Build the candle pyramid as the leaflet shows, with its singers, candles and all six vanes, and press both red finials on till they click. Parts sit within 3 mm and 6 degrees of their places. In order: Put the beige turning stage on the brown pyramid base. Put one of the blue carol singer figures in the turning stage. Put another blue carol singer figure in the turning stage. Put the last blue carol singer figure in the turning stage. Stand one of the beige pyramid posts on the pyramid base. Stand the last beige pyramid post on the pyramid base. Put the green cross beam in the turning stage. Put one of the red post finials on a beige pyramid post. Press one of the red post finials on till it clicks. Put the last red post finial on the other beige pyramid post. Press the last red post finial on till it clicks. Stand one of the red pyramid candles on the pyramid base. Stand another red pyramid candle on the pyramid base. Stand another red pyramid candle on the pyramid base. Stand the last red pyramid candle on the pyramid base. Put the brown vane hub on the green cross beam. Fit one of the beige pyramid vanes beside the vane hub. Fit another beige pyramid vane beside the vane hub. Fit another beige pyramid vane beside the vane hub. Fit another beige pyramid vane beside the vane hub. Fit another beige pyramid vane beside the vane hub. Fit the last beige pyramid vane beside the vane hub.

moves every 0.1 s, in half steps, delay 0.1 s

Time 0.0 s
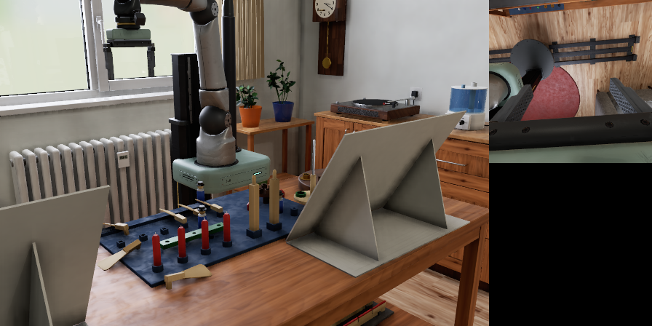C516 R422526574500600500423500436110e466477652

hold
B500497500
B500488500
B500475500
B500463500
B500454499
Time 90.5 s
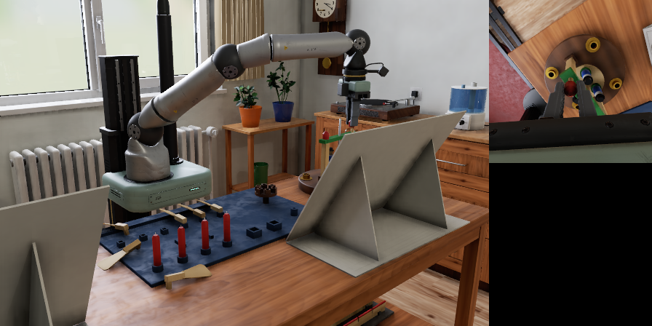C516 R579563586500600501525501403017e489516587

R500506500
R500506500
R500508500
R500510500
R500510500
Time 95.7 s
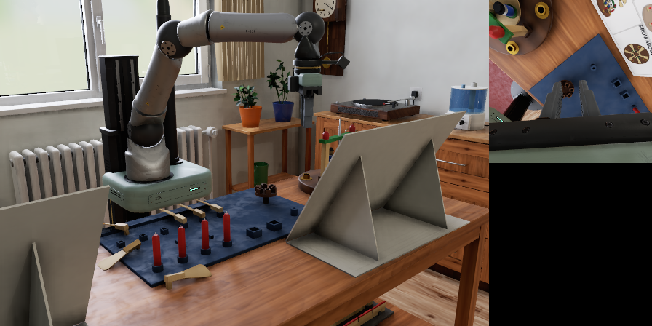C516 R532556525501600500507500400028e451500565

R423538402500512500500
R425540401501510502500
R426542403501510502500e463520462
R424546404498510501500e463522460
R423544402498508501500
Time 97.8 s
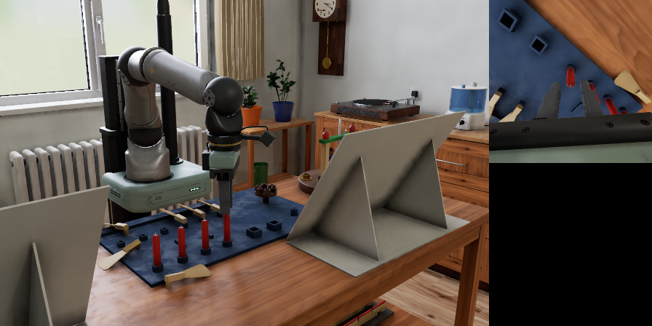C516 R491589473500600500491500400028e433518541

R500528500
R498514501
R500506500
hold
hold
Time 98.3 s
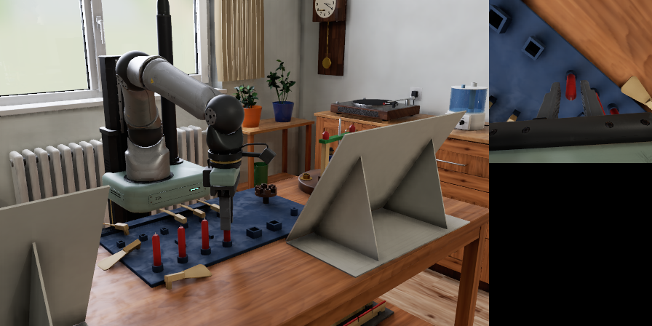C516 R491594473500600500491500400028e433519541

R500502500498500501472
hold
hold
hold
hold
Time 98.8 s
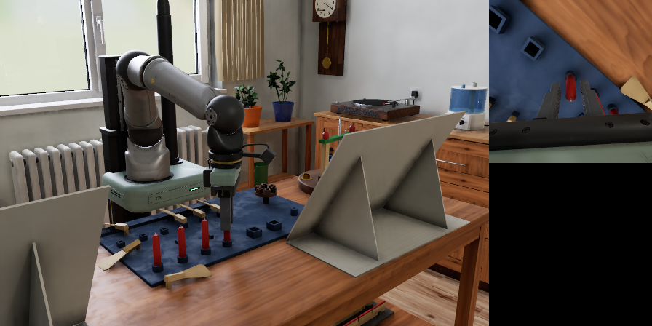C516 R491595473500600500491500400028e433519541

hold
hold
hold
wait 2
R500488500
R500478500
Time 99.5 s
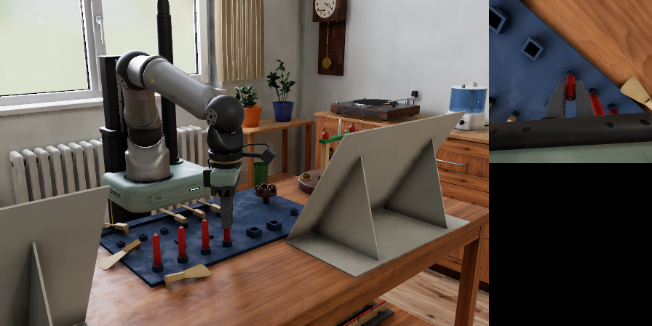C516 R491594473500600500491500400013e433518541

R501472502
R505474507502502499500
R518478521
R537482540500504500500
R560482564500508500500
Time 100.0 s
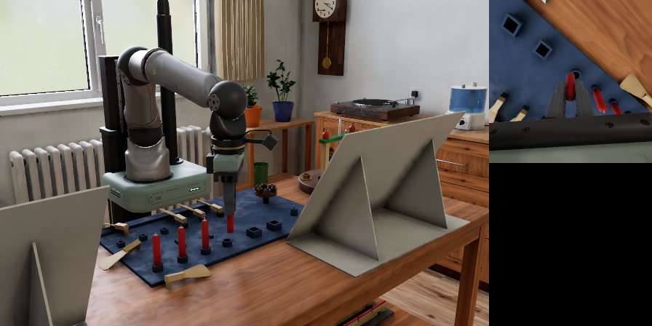C516 R495587478500600500489500401013e435515544

R576480579500512500500
R584482587500514500500e534474530
R584484589500514500500e536480530
R586486589500516500500e542484530
R589486590500516500500
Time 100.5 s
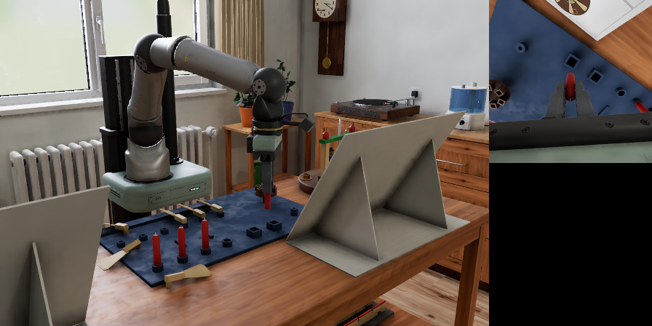C516 R521582504500600500474499403013e445508553

R589488590502516499500
R587492590502516499500
R586492589500516500500
R588494588500516500500
R589496590500516500500
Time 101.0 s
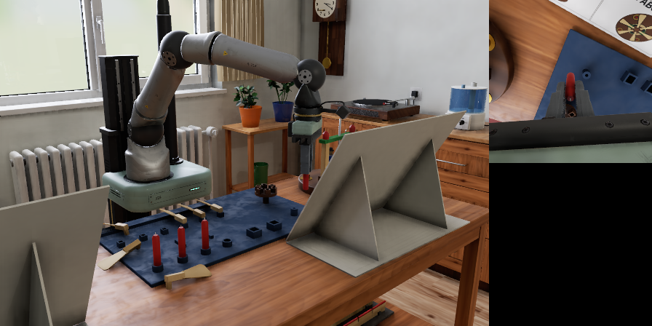C516 R543580527500600500461500408013e461507562

R588498588500514500500e561522529
R585502587500512500500e563528529
R581506580500512500500e562530531
R562508563499508498500
R540512541501504497500
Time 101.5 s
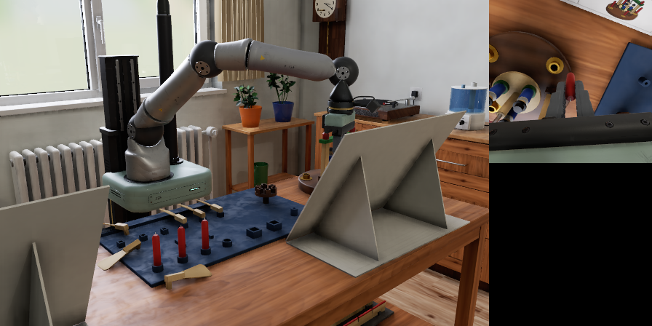C516 R566581550500600500450500413013e478514570

R520516521
R507522508
R500514500500500500500
R499504498
hold
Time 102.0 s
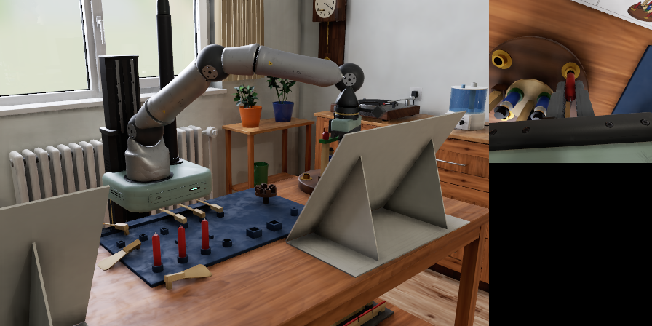C516 R568584552500600500450500414013e480516571

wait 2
R500504500
R501508497503500501500
R501508497
R500508500
R499506503
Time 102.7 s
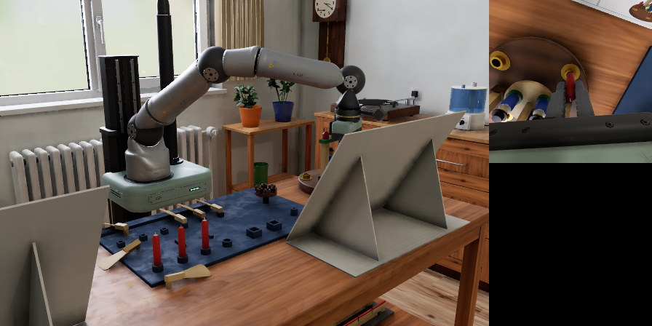C516 R568586551499600502450501414013e480517570

R500506500
R499508498
R500510500
R500510500
R500510500
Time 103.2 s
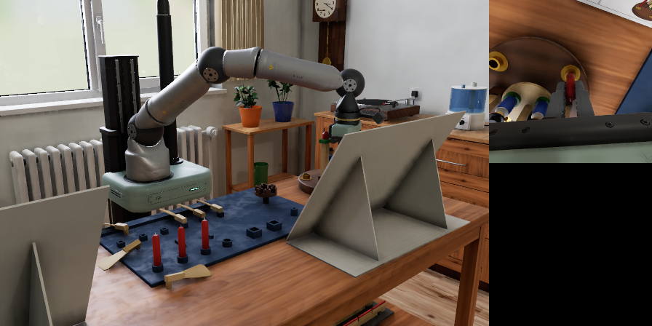C516 R568588551499600502450501414013e480518570

R500510500
R500508500
hold
R500502500
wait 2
R500502500500500500511
hold
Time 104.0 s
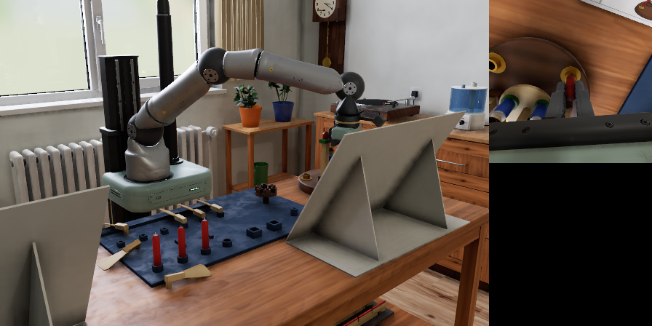C516 R568590551499600501450501414013e481518570

hold
hold
hold
hold
R500486500
R500472500
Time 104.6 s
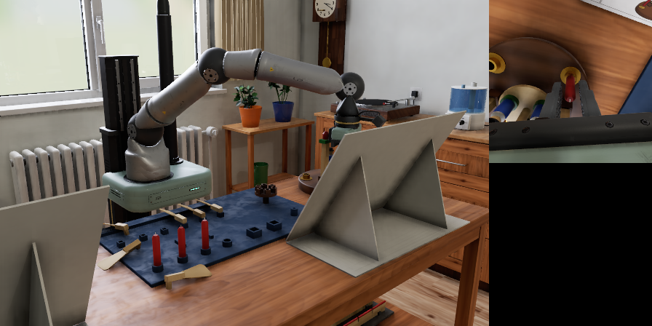C516 R568588551499600502450501414024e481518570

R500464500
R499462498
R493464492
R483468483
R460474459500502500500
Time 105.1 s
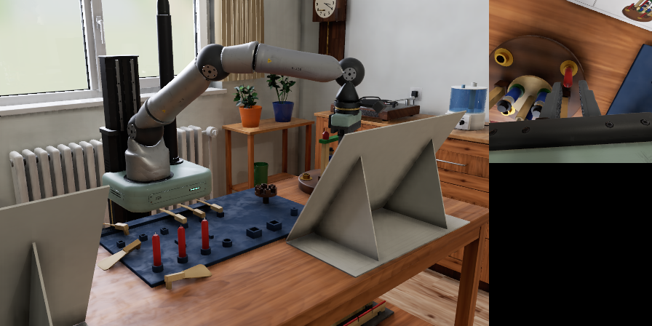C516 R566579549499600501450501414024e479515571

R437482435
R418488418500502500500
R409492411500502500500e431474465
R406494408500502500500e431480465
R407496405500504500503e436484469
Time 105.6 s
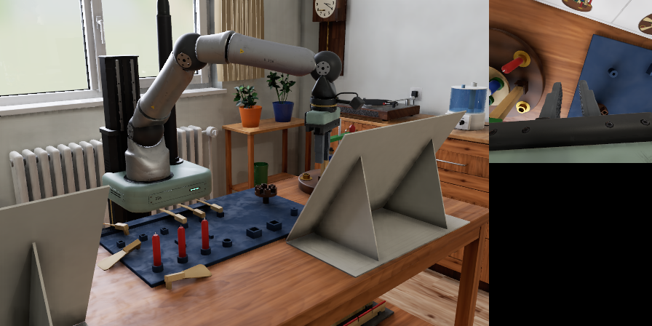C516 R544576527500600501448501415024e461507563

R408498407e442488474
R406498408498502501500e445492475
R406500406498504501500
R408502407
R408504407500504500500
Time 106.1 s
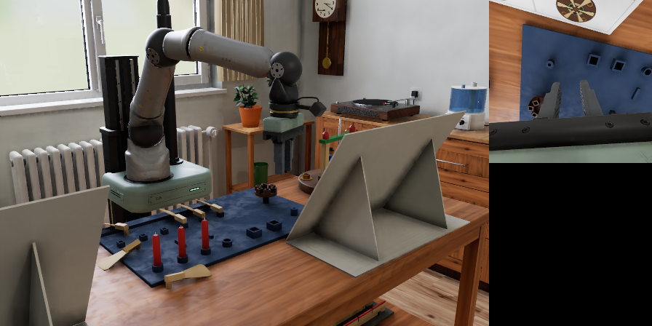C516 R517575501500600501445500416027e446506556

R408504407
R406504406498502501500
R406506408498502501500
R409508409e465532461
R415512413500502500500e469538460
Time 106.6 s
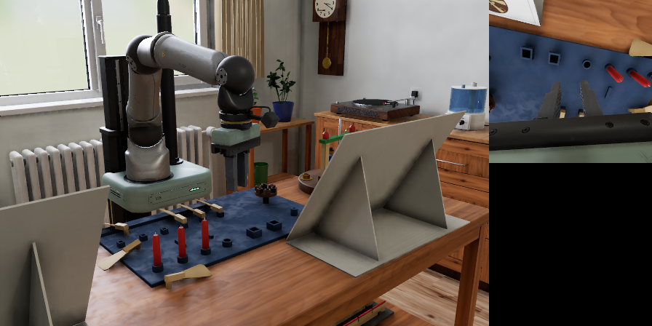C516 R489577473500600500443500418027e436512547

R432514433500504500500e479534469
R454514455498502501500
R477518476
R493522492
R500516500
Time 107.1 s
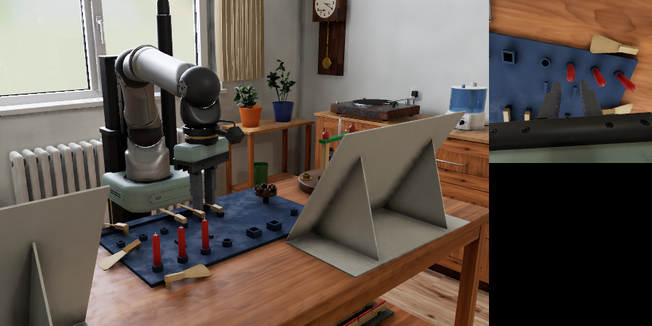C516 R480582464500600500442500418027e432518541

R500506500
hold
hold
R500508500
R500520500
R500536500
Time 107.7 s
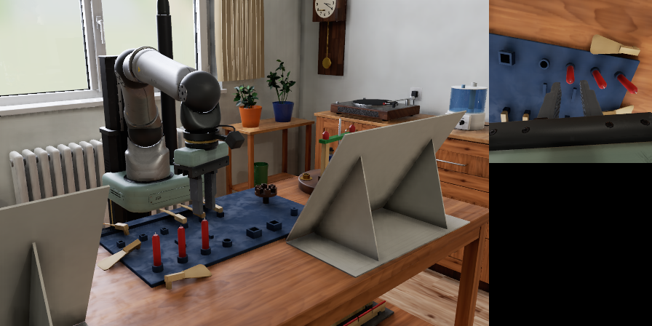C516 R480583464500600500442500418027e432518541

R500544500
R500536500
R500522500
R500512500
R499506498
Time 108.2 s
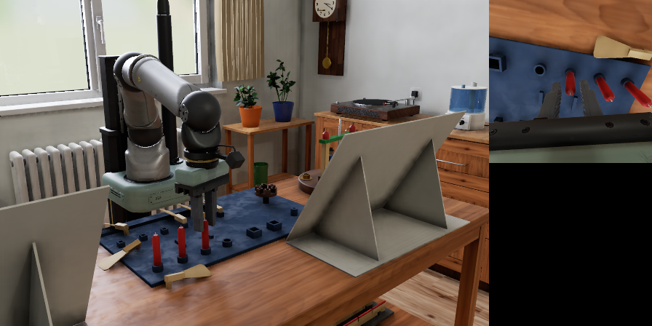C516 R480592464500600500442500418027e432520540

hold
hold
R500500500500500500473
hold
hold
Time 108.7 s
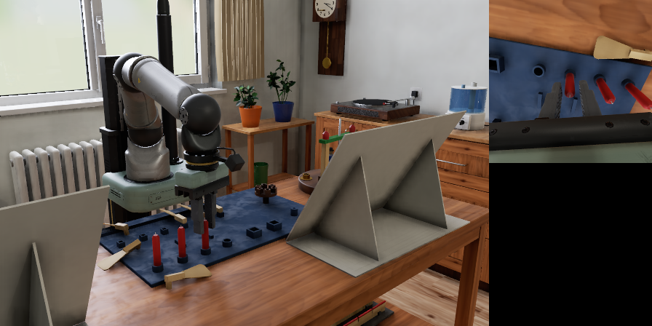C516 R480593464500600500442500418013e432520540

hold
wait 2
R500490500
R501478502
R503470503
R507470508
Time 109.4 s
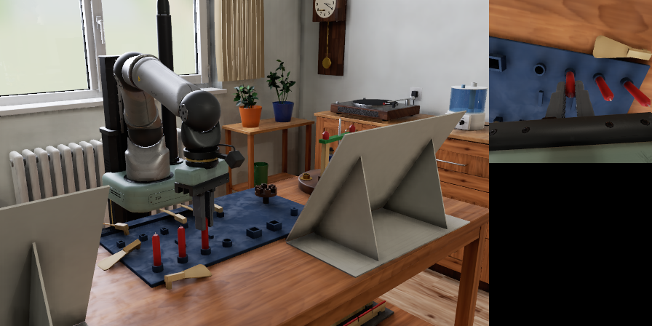C516 R480589464500600500442500418013e432519540

R518474528
R534476549500502500500
R552476577500504500500
R563476596502504499500e508448546
R567476606502504499500e510452547
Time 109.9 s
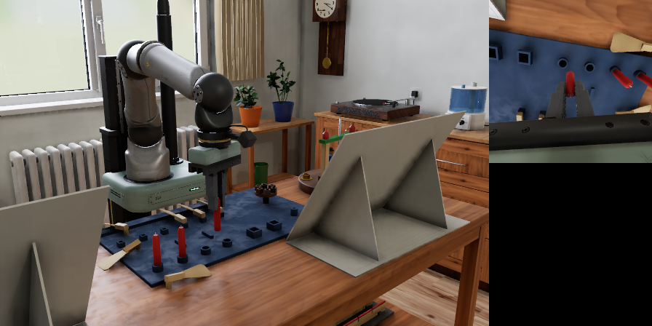C516 R490582478500600499441500419013e434508549

R565482607500506500500e515456548
R566484610500506500500
R564486609502506499500
R564488611503506501500
R564490611500506500500
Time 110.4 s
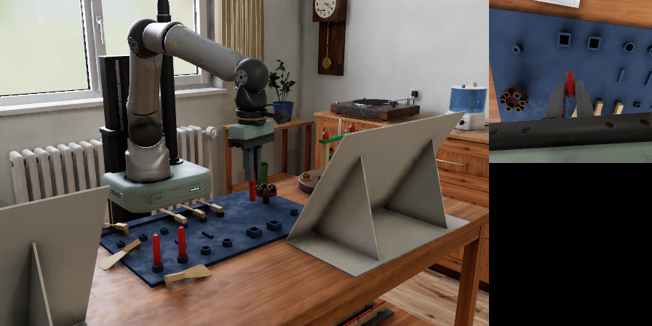C516 R508578508500600500436500423013e439497564

R564494611500506500500
R562496612502506499500e523484534
R562498612502506499500
R559498613500506500500
R561502612500504500500
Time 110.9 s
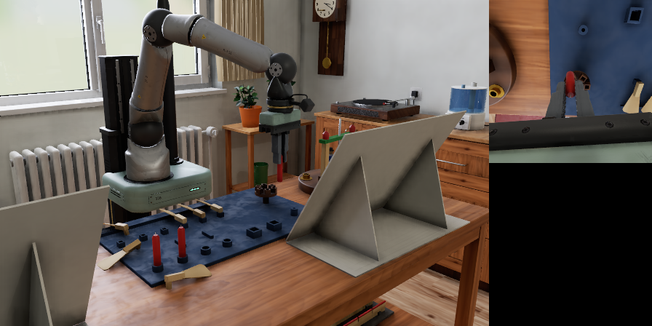C516 R526576540500600500432500427013e447492575

R560504610502504499500
R559506609502504499500
R558510605500504500500
R546512582500504500500e534510513
R530512555
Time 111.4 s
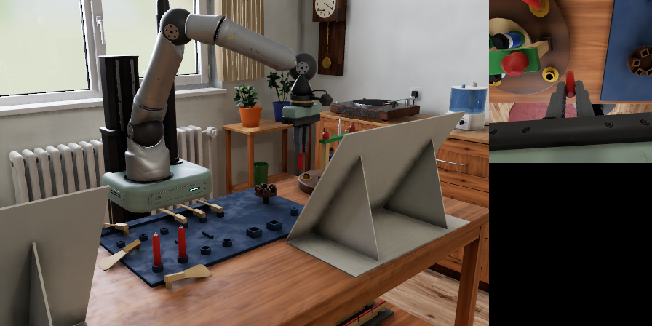C516 R543579571500600500429499430013e457493582

R516518526
R505522509
R500514500
R499504498
hold
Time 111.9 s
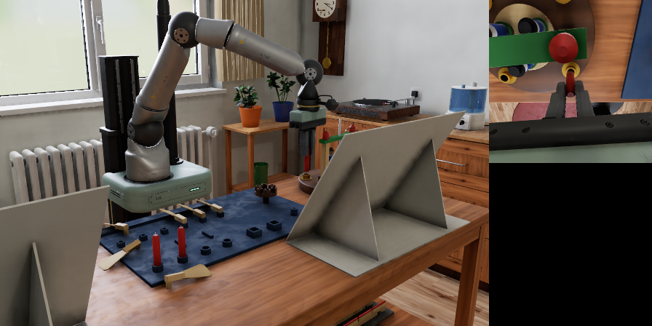C516 R545582575500600500428500430013e460494582

hold
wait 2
R500504500
R500508500499500503500
R500508500
R500506500
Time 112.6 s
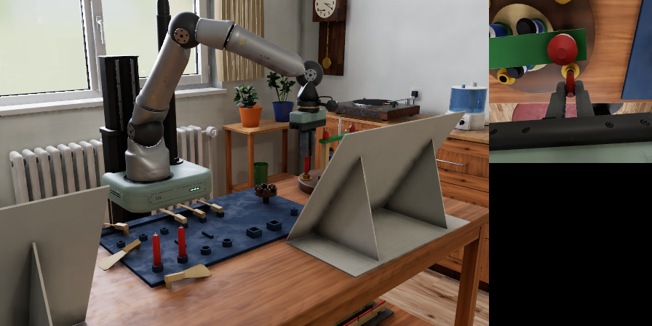C516 R545584575499600500428499430013e461494582

R500506500
R500508500
R500508500
R500508500
R500508500
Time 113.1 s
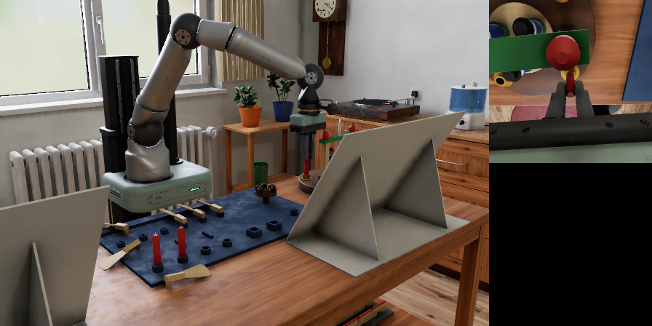C516 R545586575499600500428499430013e461495581

R500508500
R500510500
R500510500
hold
hold
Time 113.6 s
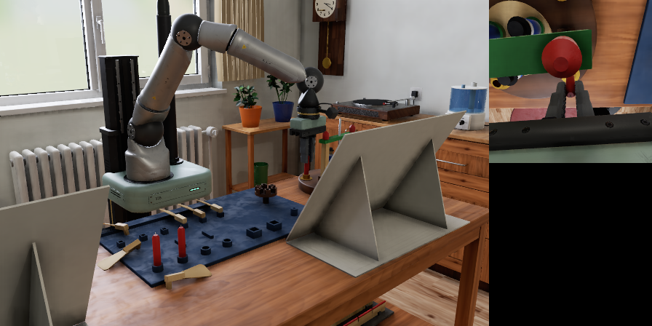C516 R545588575499600499429499430013e462495581

R500502500500500500511
hold
hold
hold
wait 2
R500486500
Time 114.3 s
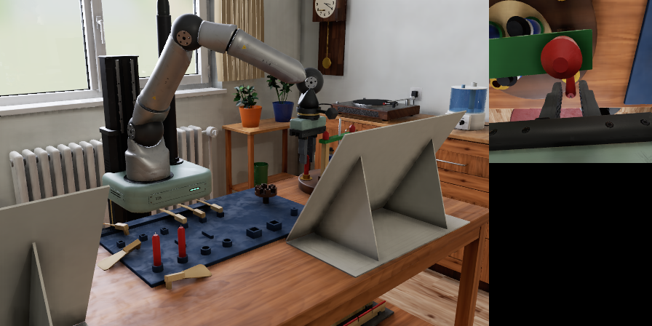C516 R545588575499600499429499430024e462495581

R500472500
R500464500
R499464498
R491470486
R480476467
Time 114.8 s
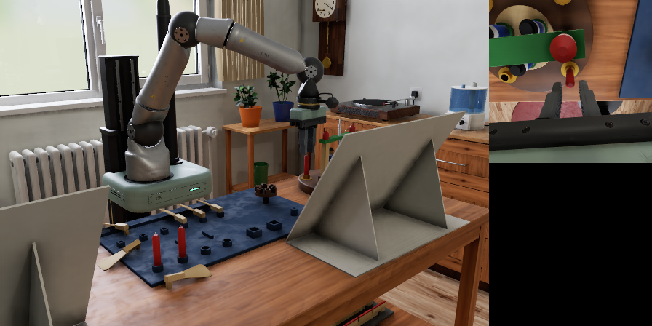C516 R544579573499600499429499430024e459493583

R461480437500502500500
R444484412e455488480
R434490396500502500500e453492474
R432494390e455494475
R431496388500502500500e459498474
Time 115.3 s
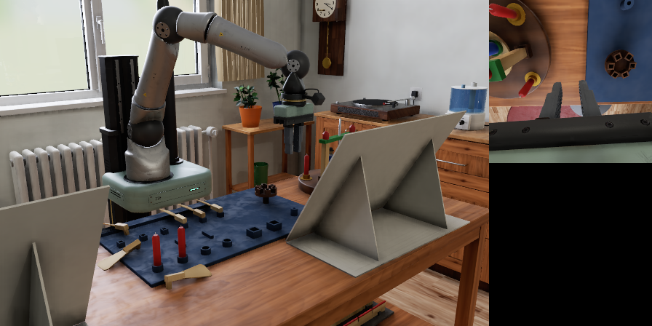C516 R529575549499600499428499431024e447490578

R431496388500502500503
R429498389500502500500
R429500389500504500500
R429502389
R431502388
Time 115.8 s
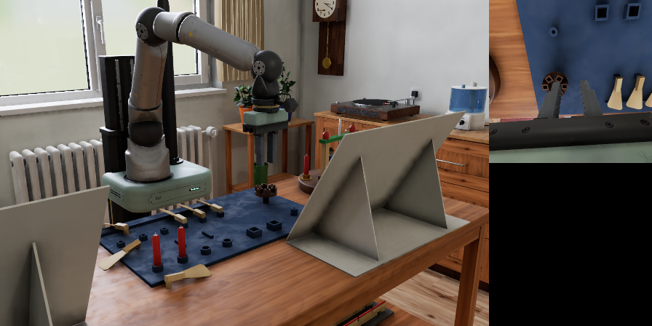C516 R509575518500600500426500433027e438492569

R431502388500502500500e475526454
R431502388500504500500e474532450
R431504388
R432504390498502501500
R429506389498502501500
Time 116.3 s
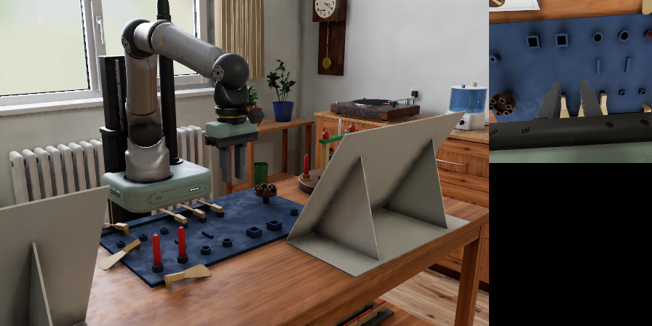C516 R490576487500600500424500434027e433502555

R429508389
R432510390500502500500
R436510397
R448512419498502501500
R466514446
